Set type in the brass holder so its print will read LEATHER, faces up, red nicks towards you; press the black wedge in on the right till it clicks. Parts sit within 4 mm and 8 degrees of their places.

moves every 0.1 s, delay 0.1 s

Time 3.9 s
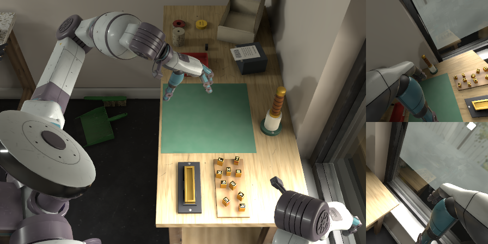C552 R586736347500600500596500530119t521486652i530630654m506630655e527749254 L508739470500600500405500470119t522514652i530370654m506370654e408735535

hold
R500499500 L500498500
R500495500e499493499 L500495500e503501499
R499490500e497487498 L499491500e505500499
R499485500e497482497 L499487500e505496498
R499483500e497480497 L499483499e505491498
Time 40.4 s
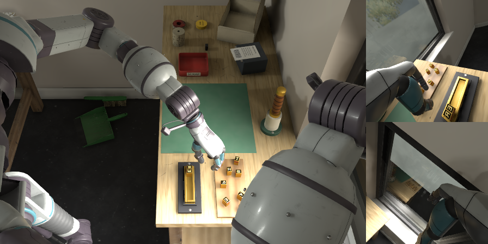C552 R588664349500600500598500518119t521486652i530630654m506630655e498663265 L527790434501600501421500562015t521466653i523417655m509446592e428723533

L521500503499523501500
L521500503499523501500
L520500503499523500500
L520500503500523500500
L520500502500523500500
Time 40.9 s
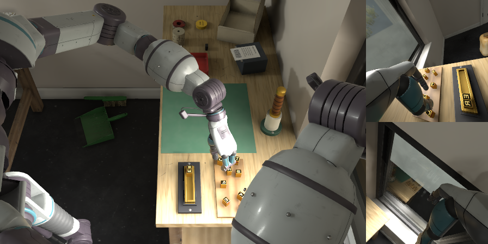C552 R588664349500600500598500518119t521486652i530630654m506630655e498663265 L538790436500600500454500589015t521466653i523417655m509446592e440718528

L519501502500522500500e526498483
L517502502500520500500
L513504501500516500500
L508507501500512500500
L503510501501508500500
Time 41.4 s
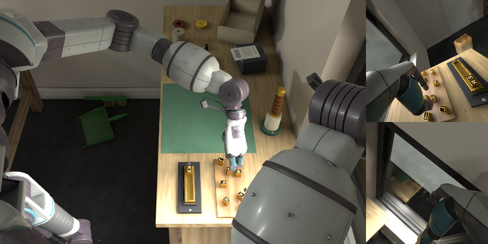C552 R588664349500600500598500518119t521486652i530630654m506630655e498663265 L545792436500600499486501599015t521466653i523417655m509446592e451719520

L501510500
L500508500
hold
L500501500
hold
hold
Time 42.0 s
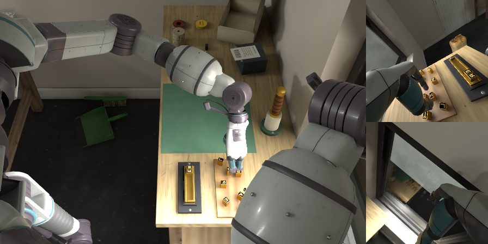C552 R588664349500600500598500518119t521486652i530630654m506630655e498663265 L545795436500600500489500599015t521466653i523417655m509446592e452720518

L499505499500497500500
L499509497500495500500
L499512497
L500511499
L500511500
L500509500
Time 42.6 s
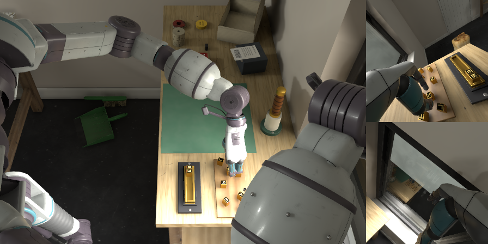C552 R587664349500600500598500518119t521486652i530630654m506630655e498663265 L545800436500600500485500599015t521466653i523417655m509446592e451723517

hold
L500501500500499500500
Li500501500
Lt500496500i500504500
Lt500493500i501508500
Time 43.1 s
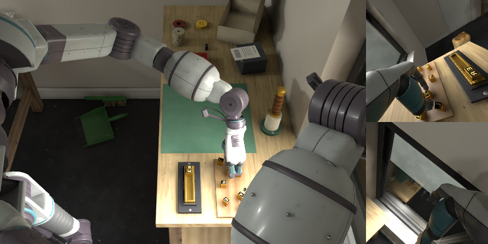C552 R587664349500600500598500518119t521486652i530630654m506630655e498663265 L545802436500600500484500599014t521466653i523417655m509446592e450724517

Lt500490500i501510500
Lt501500500i500502500
Lt501493498i501508497m500500498
Lt502485495i503516494m500501496
Lt502479493i504520493
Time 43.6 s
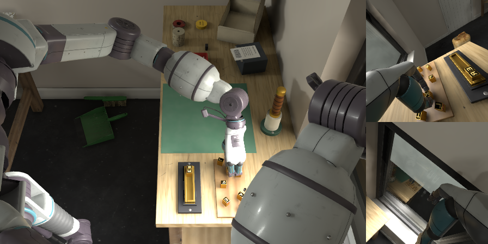C552 R588664349500600500598500518119t521486652i530630654m506630655e498663265 L545802436500600500484500599005t522461653i524425654m509446591e450724517

Li503519493m500500496
Lt502479493i503520493m500500496
Lm500500496
Lm500500496
Lm500500496
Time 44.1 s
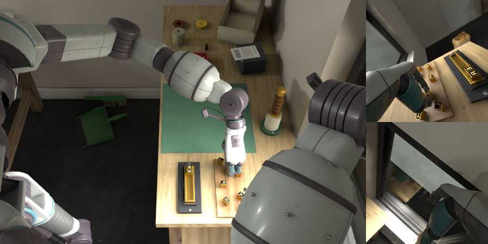C552 R588664349500600500598500518119t521486652i530630654m506630655e498663265 L545802436500600500484500599003t521459652i525425654m509446585e450724517

hold
L500499500m500499497
L500497500
L500493500
L500489500m500499499e502493504
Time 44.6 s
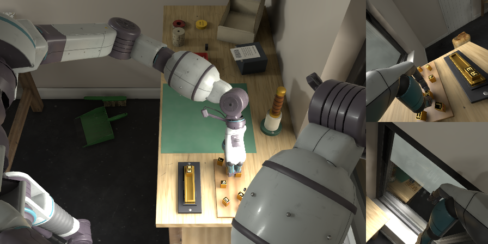C552 R588664349500600500598500518119t521486652i530630654m506630655e498663265 L545801436500600500484500599003t521459652i525425654m509445580e450723518

L500485500e502491505
L500480500e501490505
L500477500e501490505
L500484501
hold
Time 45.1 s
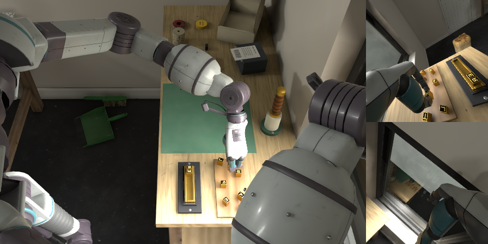C552 R587664349500600500598500518119t521486652i530630654m506630655e498663265 L546791436501600500484500599004t521459652i525425654m509444579e451718520

hold
hold
L500499499
hold
L498498499499498500500
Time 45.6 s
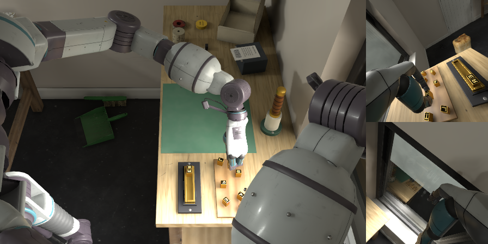C552 R588664349500600500598500518119t521486652i530630654m506630655e498663265 L545791436500600500484500599004t521459652i525425654m509444579e451718520

L496495499499493500500
L492494499499487500500t504480494
L486495498499483500500
L480497497498479500500
L478498495498477499500
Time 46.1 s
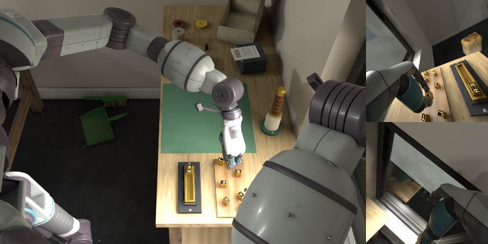C552 R588664349500600500598500518119t521486652i530630654m506630655e498663265 L541789434500600499464501593004t522459652i525425654m509444579e443718527

L477498495498477499500
L478498495498477498500
L478499495498476498500
L477499494498476498500
L477498494498477498500
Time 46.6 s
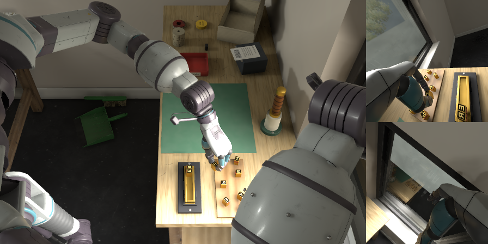C552 R588664349500600500598500518119t521486652i530630654m506630655e498663265 L529788432504600496428505569004t522459652i525425654m509444579e428721534

L478499494498477498500
L478500494499476498500
L478501494500476498500
L478501494500476498500
L478502494500476498500e485527486
